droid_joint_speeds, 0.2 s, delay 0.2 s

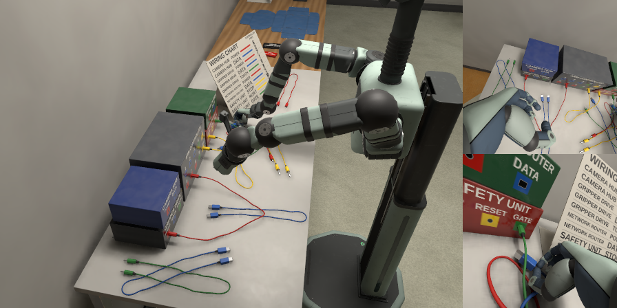R joints 102 0 -6 92 14 37 56, 586 -293 808, 37 18 -91, 70 -70 15, 0, tips 15 33 90, 15 47 91, 6 36 56, -8 34 50. L joints 168 40 -8 98 5 -53 31, 478 314 1151, -11 -84 -52, -64 -35 69, 14, tips 14 -21 90, 14 -58 91, 5 -36 62, -8 -33 55. Torso joints 763. Base. Camera 292 1127 1867, 17 -74 -65, -98 -21 -1

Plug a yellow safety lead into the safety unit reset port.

[-0.10, 0.01, 0.44, -0.10, 0.97, -0.23, 0.80, 1.00, 0.000, 0.000, 0.000, 0.000, 0.000, 0.000, 0.000, 0.005, -0.006, 0.000, 0.000, 0.000, 0.00, 0.00, 0.00, 0.00, 0.00, 0.00, 0.00, 0.83, 0.000, 0.000, 0.000, 0.000, 0.000, 0.000, 0.000, 0.000, 0.000, 0.000, 0.000, 0.000, 0.000, 0.000, 0.000, 0.00]
